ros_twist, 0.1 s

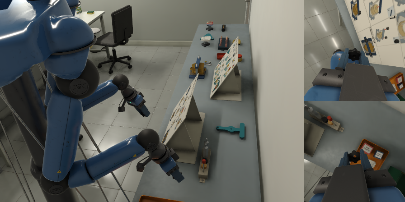R 343 -221 1018, 42 -1 -91, 8 -100 5, 35. L 343 221 1018, 42 1 -91, 39 -90 17, 35. Base. Camera 100 -905 1823, 21 81 -54, 95 -30 -9

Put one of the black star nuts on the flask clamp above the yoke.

right_twist: {linear: {x: 0.000, y: 0.000, z: 0.000}, angular: {x: 0.00, y: 0.00, z: 0.00}}
right_gripper: {position: 0.024}
left_twist: {linear: {x: 0.000, y: 0.000, z: 0.000}, angular: {x: 0.00, y: 0.00, z: 0.00}}
left_gripper: {position: 0.024}
cmd_vel: {linear: {x: -0.009, y: 0.043}, angular: {z: 0.00}}
